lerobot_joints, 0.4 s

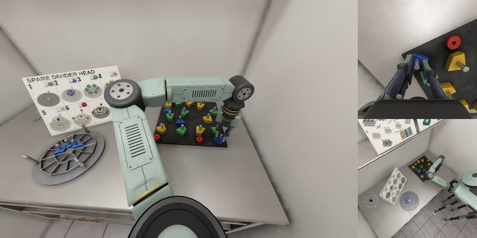R joints -31 108 83 116 71 89 -55, 597 -213 63, 0 0 -100, 51 86 0, 21. Torso joints 593. Base. Camera 239 -2 508, 73 -2 -68, -2 -100 0
{"j1.pos": -30.7, "j2.pos": 108.1, "j3.pos": 82.8, "j4.pos": 115.6, "j5.pos": 70.8, "j6.pos": 88.6, "j7.pos": -55.0, "grip.pos": 17, "t1.pos": 592.7, "forward.pos": 0.0, "left.pos": 0.0, "turn_left.pos": 0.0}

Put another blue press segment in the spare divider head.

{"j1.pos": -30.7, "j2.pos": 107.7, "j3.pos": 83.4, "j4.pos": 116.0, "j5.pos": 71.5, "j6.pos": 88.0, "j7.pos": -55.1, "grip.pos": 17, "t1.pos": 592.7, "forward.pos": 0.0, "left.pos": 0.1, "turn_left.pos": 0.0}
